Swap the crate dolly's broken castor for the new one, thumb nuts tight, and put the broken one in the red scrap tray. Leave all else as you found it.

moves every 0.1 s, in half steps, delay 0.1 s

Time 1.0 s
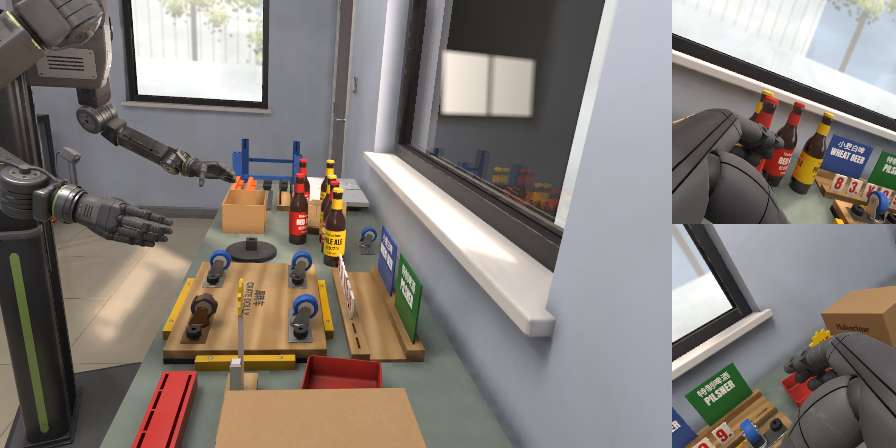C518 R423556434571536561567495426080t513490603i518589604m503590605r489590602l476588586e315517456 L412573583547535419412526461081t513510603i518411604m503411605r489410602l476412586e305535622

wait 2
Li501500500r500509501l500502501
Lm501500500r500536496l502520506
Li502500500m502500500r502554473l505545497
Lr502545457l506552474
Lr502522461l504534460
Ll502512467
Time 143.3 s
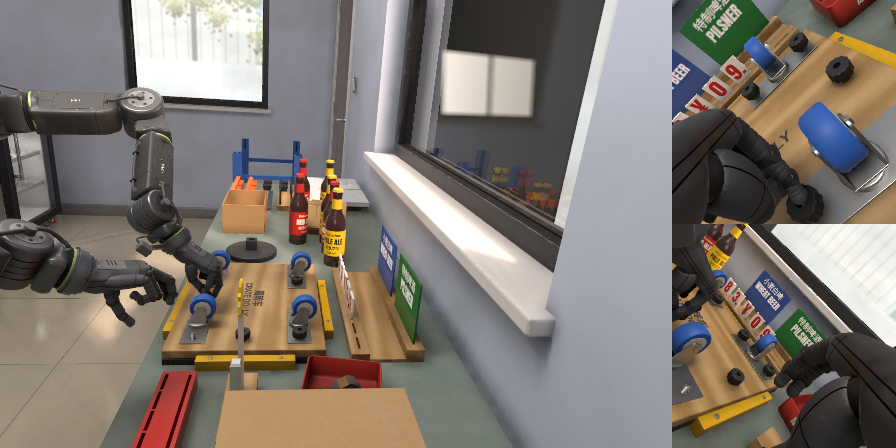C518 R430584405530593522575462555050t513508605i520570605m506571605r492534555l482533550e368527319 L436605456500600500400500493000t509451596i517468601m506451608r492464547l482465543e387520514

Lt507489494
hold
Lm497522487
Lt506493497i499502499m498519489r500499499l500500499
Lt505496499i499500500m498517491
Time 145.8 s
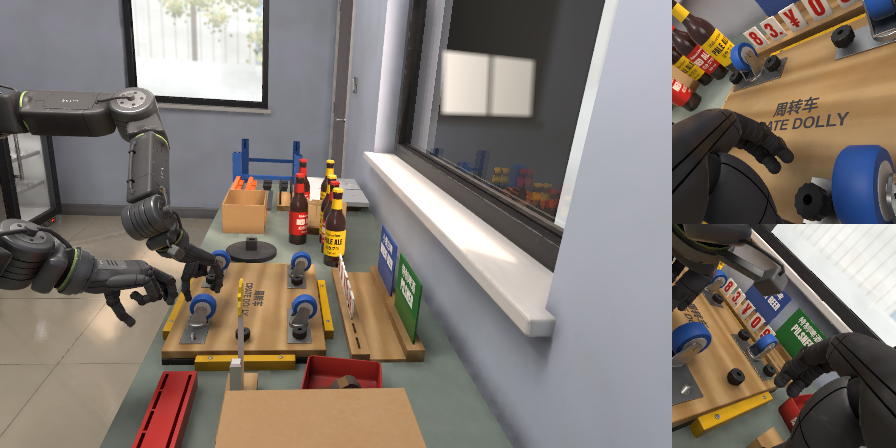C518 R430584405530593522575462555050t513508605i520570605m506571605r492534555l482533550e368527319 L435602457500600500435500424050t512492604i520429606m505429605r492466555l482467550e390519497

hold
hold
L498512502t500496500i500503500m500504500e501500488
L498524502t500494500i500504500m500505500e501502484
L498532502i500504500m500505500e503508478
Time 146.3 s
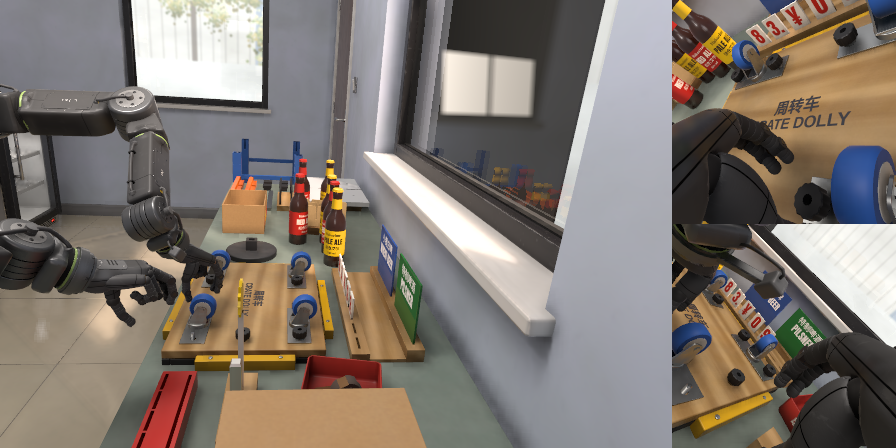C518 R430584406530593522575462555050t513508605i520570605m506571605r492534555l482533550e368527319 L435603457500600500436500423047t513490604i520431606m505431605r492466555l482467550e391519496

L498534502t500495500i500505500m500505500
L498528502t500496500i500505500m500505500
L496520502t500496500i500506500m500505500
Lt500497500i500506500m500505500
Lt500496500i500506500m500505500
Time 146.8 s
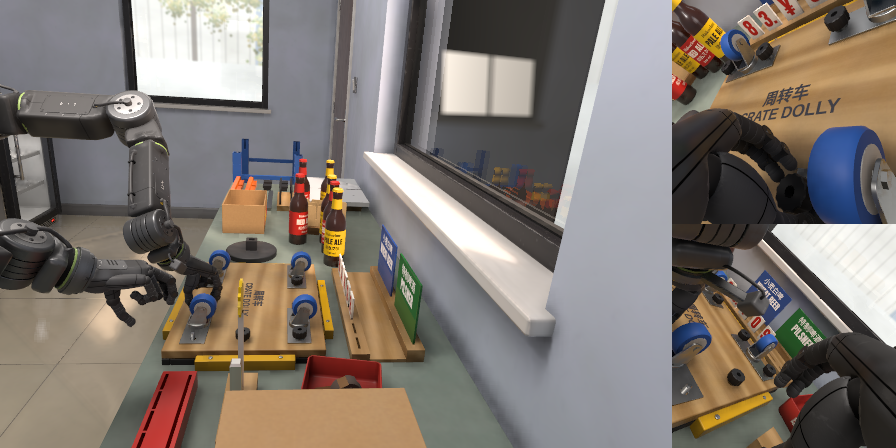C518 R430584406530593522575462555050t513508605i520570605m506571605r492534555l482533550e368527319 L435609457500600500436500423032t513483604i520438606m505439605r492466555l482467550e391521494

Lt500496500i500506500m500505500
Lt500496500i500507500m500505500
Lt500496500i500506500m500505500
Lt500501500i500502499m500505500
Lt500493499i499505499m500502499
Lt502481494i498511496m500507496r500500498l500500498
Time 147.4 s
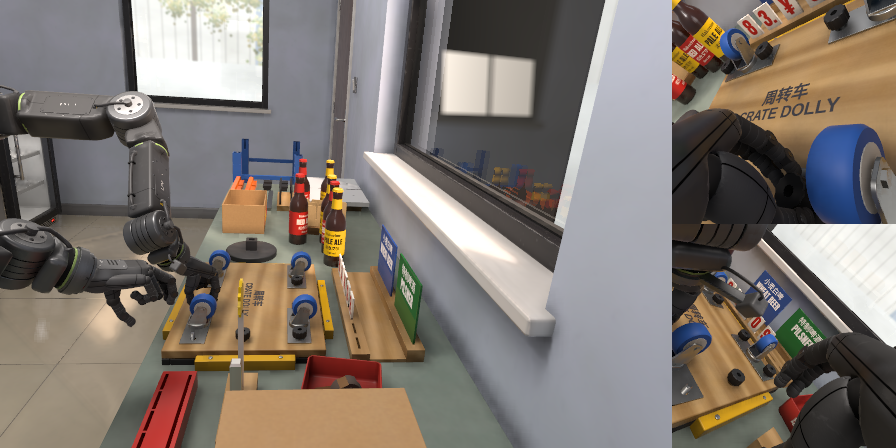C518 R430584406530593522575462555050t513508605i520570605m506571605r492534555l482533550e368527319 L435609457500600500436500423022t513480605i520445606m505446606r492466555l482467550e391521493

Lt503471489i498515495m500511494
Lt502478493i498513496m500509496r500500497l501500498
Lt502478492i498514495m499511496l501500498
Lr500500498
L500498500500502500500r500500498l500500498
L500498500500506500500
L500498500500508498500m500510496r500500498l500500498
L500498500498510498500
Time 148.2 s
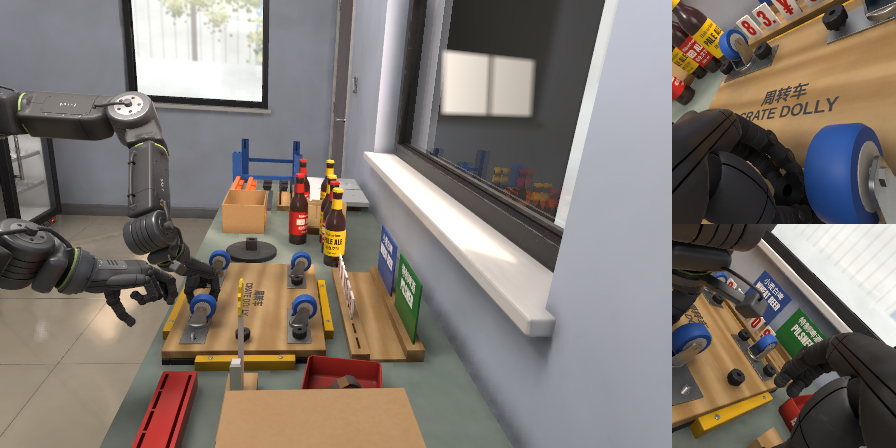C518 R430584406530593522575462555050t513508605i520570605m506571605r492534555l482533550e368527319 L435609457500600500435500424018t512478604i521447605m504446605r492466551l482467546e391522493

L500498500498512500500i497513496r500500498l500499498
L500498500500512500500t503474491i497514495m500511495r500499498e499504512
L500498500500512500500t504472489i497516494m500513494
L500498500500514500500t504469486i497518493m500514493l500499499
L500498500500514500500r499499499
